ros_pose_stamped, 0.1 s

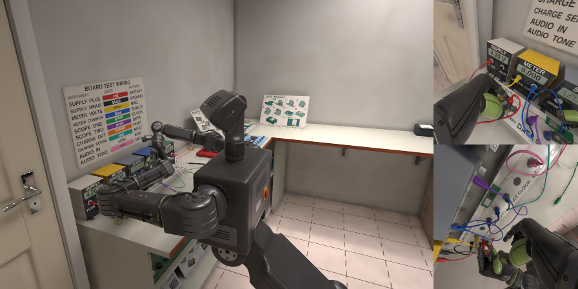R 535 -205 141, -7 94 -32, -35 -33 -88, 12, tips 15 28 124, 15 67 125, 6 43 74, -10 40 66, -21 39 60. L 543 -108 87, 56 -45 -70, -61 -79 3, 1, tips 15 -35 125, 16 -55 126, 6 -45 63, -10 -43 56, -22 -42 51. Base. Camera -261 756 665, 39 -86 -32, -91 -41 -2
right_pose: {position: {x: 0.5346, y: -0.2052, z: 0.1410}, orientation: {x: -0.804, y: 0.124, z: 0.134, w: 0.567}}
right_gripper: {position: 0.0117}
right_thumb: {thumb_x: 0.0148, thumb_y: 0.0282, thumb_z: 0.1240}
right_index: {index_x: 0.0154, index_y: 0.0665, index_z: 0.1253}
right_middle: {middle_x: 0.0062, middle_y: 0.0433, middle_z: 0.0737}
right_ring: {ring_x: -0.0100, ring_y: 0.0401, ring_z: 0.0662}
right_little: {little_x: -0.0211, little_y: 0.0391, little_z: 0.0599}
left_pose: {position: {x: 0.5427, y: -0.1083, z: 0.0867}, orientation: {x: 0.874, y: -0.291, z: 0.363, w: 0.137}}
left_gripper: {position: 0.0006}
left_thumb: {thumb_x: 0.0150, thumb_y: -0.0345, thumb_z: 0.1247}
left_index: {index_x: 0.0163, index_y: -0.0554, index_z: 0.1257}
left_middle: {middle_x: 0.0065, middle_y: -0.0448, middle_z: 0.0627}
left_ring: {ring_x: -0.0099, ring_y: -0.0429, ring_z: 0.0555}
left_little: {little_x: -0.0221, little_y: -0.0421, little_z: 0.0508}
base: {forward: 0.0000, left: 0.0000, turn_left: 0.000}

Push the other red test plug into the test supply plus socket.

right_pose: {position: {x: 0.5346, y: -0.2055, z: 0.1409}, orientation: {x: -0.803, y: 0.124, z: 0.134, w: 0.567}}
right_gripper: {position: 0.0119}
right_thumb: {thumb_x: 0.0150, thumb_y: 0.0283, thumb_z: 0.1240}
right_index: {index_x: 0.0154, index_y: 0.0667, index_z: 0.1251}
right_middle: {middle_x: 0.0058, middle_y: 0.0436, middle_z: 0.0734}
right_ring: {ring_x: -0.0101, ring_y: 0.0402, ring_z: 0.0659}
right_little: {little_x: -0.0217, little_y: 0.0390, little_z: 0.0592}
left_pose: {position: {x: 0.5511, y: -0.1171, z: 0.0795}, orientation: {x: 0.874, y: -0.290, z: 0.363, w: 0.141}}
left_gripper: {position: 0.0000}
left_thumb: {thumb_x: 0.0186, thumb_y: -0.0566, thumb_z: 0.1167}
left_index: {index_x: 0.0203, index_y: -0.0353, index_z: 0.1168}
left_ring: {ring_x: -0.0101, ring_y: -0.0422, ring_z: 0.0560}
left_little: {little_x: -0.0217, little_y: -0.0421, little_z: 0.0510}
base: {forward: 0.0000, left: 0.0001, turn_left: 0.000}
